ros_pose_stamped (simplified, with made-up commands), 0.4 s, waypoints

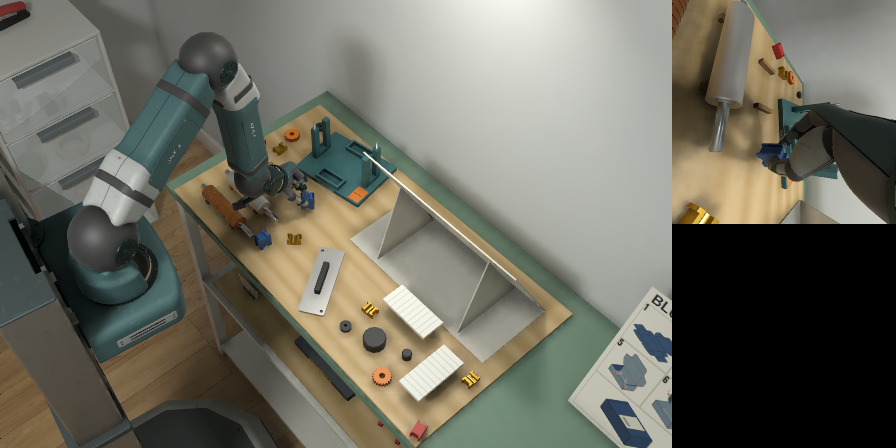R 533 167 55, 41 -29 -86, 58 81 0, 7, tips 15 30 124, 16 61 125, 7 44 65. Base. Camera -35 -896 1467, 32 53 -78, 84 -55 -2
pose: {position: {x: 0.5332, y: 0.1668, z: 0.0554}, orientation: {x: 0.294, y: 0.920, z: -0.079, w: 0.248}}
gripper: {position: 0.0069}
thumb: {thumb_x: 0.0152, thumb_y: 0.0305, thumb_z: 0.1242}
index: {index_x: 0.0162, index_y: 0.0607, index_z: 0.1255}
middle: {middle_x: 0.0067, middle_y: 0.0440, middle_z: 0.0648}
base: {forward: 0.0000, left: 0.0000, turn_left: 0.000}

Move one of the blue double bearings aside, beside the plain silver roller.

pose: {position: {x: 0.5216, y: 0.2222, z: 0.0854}, orientation: {x: 0.243, y: 0.934, z: -0.066, w: 0.252}}
gripper: {position: 0.0000}
thumb: {thumb_x: 0.0163, thumb_y: 0.0459, thumb_z: 0.1192}
index: {index_x: 0.0185, index_y: 0.0464, index_z: 0.1207}
middle: {middle_x: 0.0067, middle_y: 0.0450, middle_z: 0.0624}
